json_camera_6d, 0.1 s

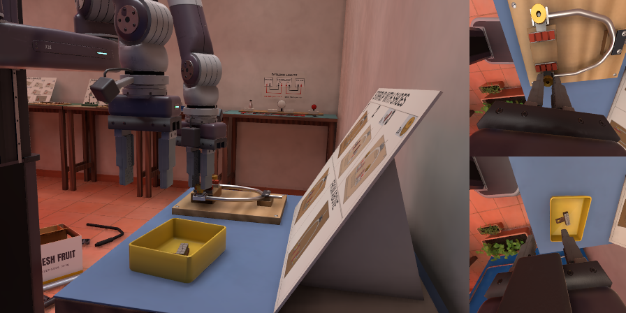R -133 31 609, -3 98 18, 98 6 -19, 54. L -71 52 829, -3 98 18, 87 11 -47, 20. Base. Camera 267, 3 -98 -18
{"right": {"position": [-0.133, 0.031, 0.609], "rotation": [0.202, -0.172, 0.964, 0.979, 0.061, -0.194], "gripper": 0.054}, "left": {"position": [-0.071, 0.052, 0.829], "rotation": [0.486, -0.144, 0.862, 0.874, 0.110, -0.474], "gripper": 0.020}, "base": [0.000, 0.000, 0.000]}

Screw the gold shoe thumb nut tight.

{"right": {"position": [-0.133, 0.031, 0.609], "rotation": [0.202, -0.171, 0.964, 0.979, 0.060, -0.195], "gripper": 0.054}, "left": {"position": [-0.071, 0.051, 0.830], "rotation": [0.847, -0.071, 0.528, 0.531, 0.174, -0.829], "gripper": 0.000}, "base": [0.000, 0.000, 0.000]}
